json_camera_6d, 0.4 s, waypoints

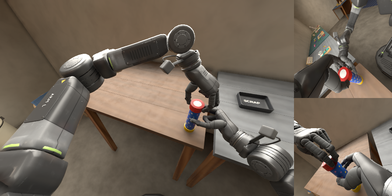R 188 68 455, -88 -8 46, 39 -69 61, 33, tips 16 22 124, 24 70 125, 7 69 125, -10 43 56, -22 42 51. L 177 24 412, 6 70 71, -81 -39 45, 39, tips 15 -19 124, 24 -73 125, 6 -73 125, -10 -43 56, -22 -42 51. Base. Head 23 36. Camera 482, -7 -70 -71
{"right": {"position": [0.188, 0.068, 0.455], "rotation": [-0.271, -0.720, -0.638, 0.386, -0.689, 0.613], "gripper": 0.033, "thumb": [0.016, 0.022, 0.124], "index": [0.024, 0.070, 0.125], "middle": [0.007, 0.069, 0.125], "ring": [-0.010, 0.043, 0.056], "little": [-0.022, 0.042, 0.051]}, "left": {"position": [0.177, 0.024, 0.412], "rotation": [-0.586, 0.603, -0.541, -0.808, -0.385, 0.445], "gripper": 0.039, "thumb": [0.015, -0.019, 0.124], "index": [0.024, -0.073, 0.125], "middle": [0.006, -0.073, 0.125], "ring": [-0.010, -0.043, 0.056], "little": [-0.022, -0.042, 0.051]}, "base": [0.000, 0.000, 0.000], "head": [0.398, 0.631]}

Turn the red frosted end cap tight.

{"right": {"position": [0.189, 0.070, 0.456], "rotation": [-0.273, -0.723, -0.634, 0.385, -0.687, 0.617], "gripper": 0.018, "thumb": [0.015, 0.042, 0.119], "index": [0.023, 0.060, 0.123], "middle": [0.005, 0.060, 0.122], "ring": [-0.010, 0.043, 0.056], "little": [-0.022, 0.042, 0.051]}, "left": {"position": [0.177, 0.025, 0.412], "rotation": [-0.864, 0.394, -0.314, -0.500, -0.597, 0.627], "gripper": 0.024, "thumb": [0.016, -0.037, 0.121], "index": [0.023, -0.063, 0.123], "middle": [0.006, -0.064, 0.122], "ring": [-0.010, -0.043, 0.056], "little": [-0.022, -0.042, 0.051]}, "base": [0.000, 0.000, 0.000], "head": [0.395, 0.630]}
